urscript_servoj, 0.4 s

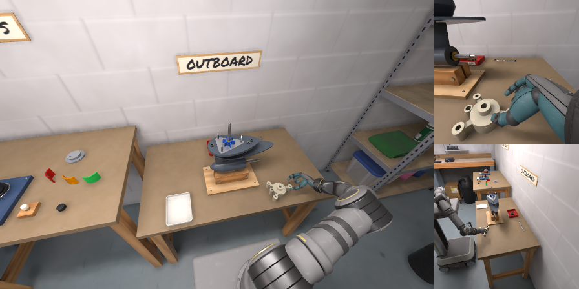R joints 75 74 20 67 44 57 -68, 422 -321 73, 18 69 -70, 97 -26 0, 29, tips 13 11 104, 13 68 105, 6 37 62. Torso joints 541. Base. Head -12 44. Camera 20 140 817, 70 -15 -69, -21 -98 0
servoj([1.3123, 1.2981, 0.3525, 1.1728, 0.7742, 0.9981, -1.1838])
rq_move(164)
set_thumb([0.013, 0.011, 0.104])
set_index([0.013, 0.068, 0.105])
set_middle([0.006, 0.037, 0.062])
set_torso([0.541])
set_base([0.000, 0.000, 0.0000])
set_head([-0.2083, 0.7680])

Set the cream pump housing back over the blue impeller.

rq_move(14)
set_thumb([0.013, -0.010, 0.104])
set_index([0.018, 0.089, 0.105])
set_middle([0.004, 0.081, 0.105])
set_head([-0.2070, 0.7675])
